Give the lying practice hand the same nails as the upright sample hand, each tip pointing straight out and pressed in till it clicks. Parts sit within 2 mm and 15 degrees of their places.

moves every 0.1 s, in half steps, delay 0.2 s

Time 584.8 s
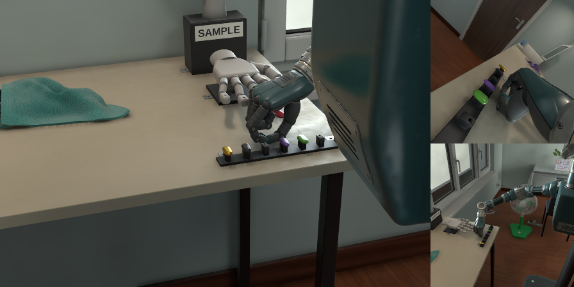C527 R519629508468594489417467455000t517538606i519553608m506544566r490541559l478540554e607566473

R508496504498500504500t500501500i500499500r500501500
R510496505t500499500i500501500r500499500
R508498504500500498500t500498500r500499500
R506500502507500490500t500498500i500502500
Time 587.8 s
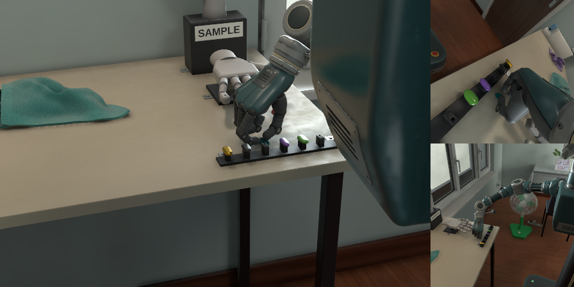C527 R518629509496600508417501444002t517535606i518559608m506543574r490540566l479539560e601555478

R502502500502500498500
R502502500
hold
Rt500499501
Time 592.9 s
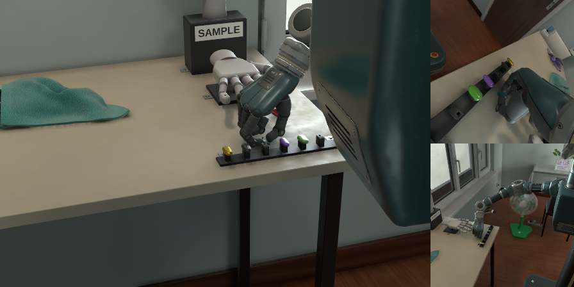C527 R519630510491599505417496444000t517536606i518559608m506543575r490540566l479539560e602557477

R506496500483500523500t500499499i500497499m500500499r500500499l500500499e501526490
R508498500485500521500t500499500i500498500m499500500r500500499l500501500
R506498500491500514500t500503500i500495500r499500500
R506498500494500506500t500503500i500496500r500500501
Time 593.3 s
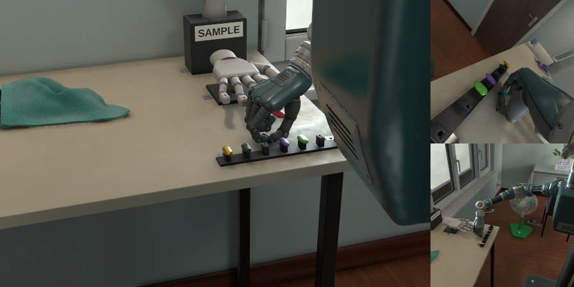C527 R521629510475597494419475446000t517536606i518558608m506543574r490540566l479539559e605563475

R506500500t500504500i501495500m500501500
Rt500499500i500499499l500499500
Rt501501499i501497498m500500499r500500498l500500499
Rt501502498i501496497m500500497r500500497l500500497
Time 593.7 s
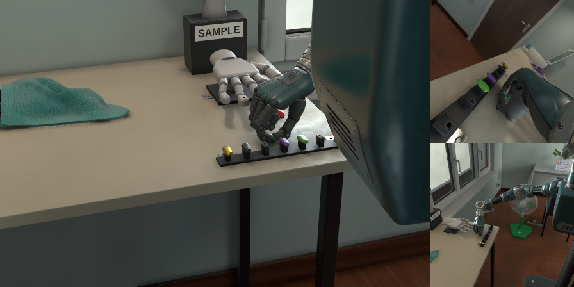C527 R522629510470595490421469447000t517539606i519555609m506543574r490540566l479540560e605565474

Rt501503498
Rm500500497r500500497l501500497
R500498498500500502500t500502499i500497499
R502498500504502506500t500501500i500499500m500500501r500500501l500500501
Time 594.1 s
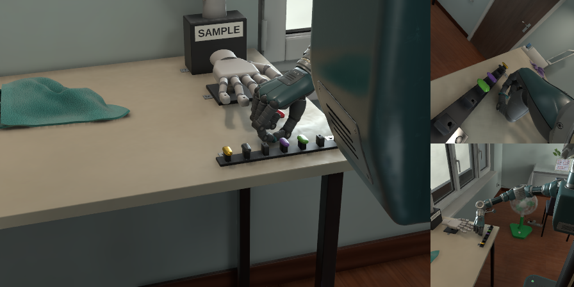C527 R522629510470595490421470447000t518539606i519554608m506544571r490540564l479540557e605565474

R502498502510502509500t500499500i500501500
R502496502513504511500t500498500i500502500
R502498502513504513500
R504498502513502513500
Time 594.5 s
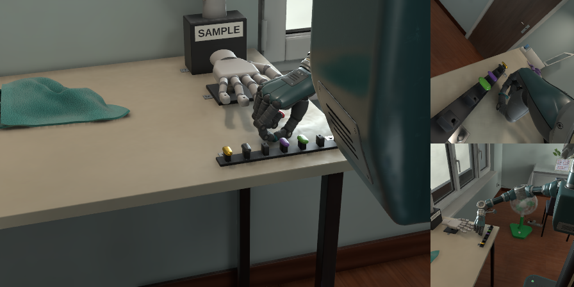C527 R523629511465594495422468446000t518538606i519555608m506543571r490540564l479539557e607566473

R502498502513502513500i500501500m500500501r500500501l500500501
R500498502508502508500
Rt500500501m500500502r500500501
Ri499501500
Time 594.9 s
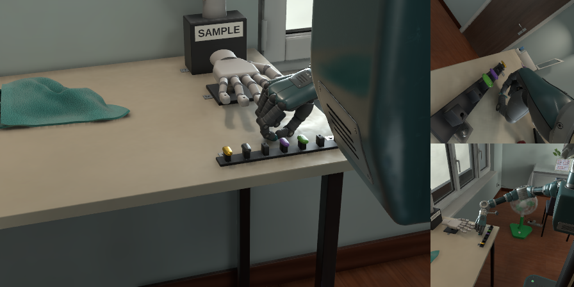C527 R523629512457590504424466445000t517537606i519556608m506544572r490540565l478539558e613568471

Rr500500501l501500501
hold
hold
hold
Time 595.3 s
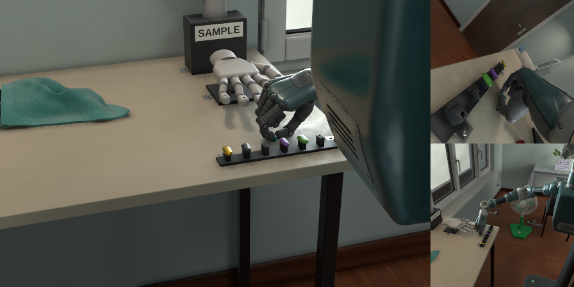C527 R523628513457590504424466445000t518537606i518558608m506543574r490540566l479539559e614569471

R500500496502500498500t500499500
R498498496509500490500t500493501i499506500
R496494496519500481500t500490500i499508499e507464514
R494494496521500475500i499507500
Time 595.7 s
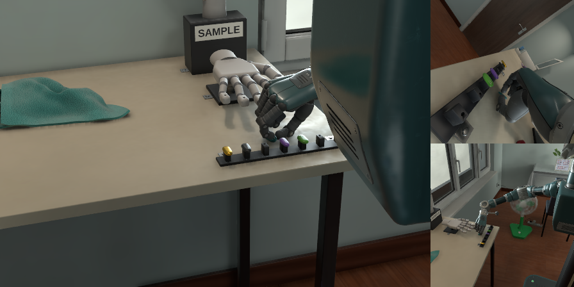C527 R523629512458591506423468445000t517536606i518558608m506543574r490540566l479539559e614569471

R494498496519502475500t500496499
R494502496515500479500
R496502496511500483500
R496500498505500490500
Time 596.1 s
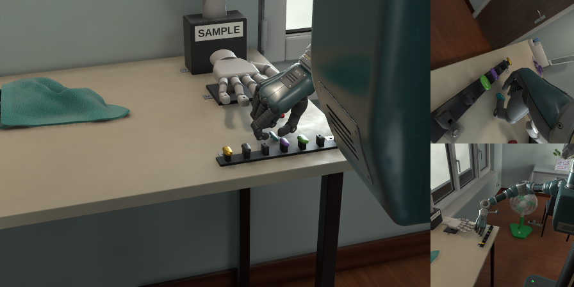C527 R523628513474595519419489442012t517527606i517566608m506544574r490540566l479539559e615560474

R498498498
hold
hold
hold
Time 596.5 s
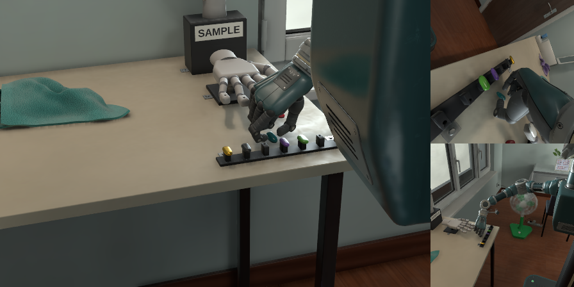C527 R523629513480595522419497442013t518527606i517566608m506544574r490540566l479539559e613557475

hold
hold
hold
hold
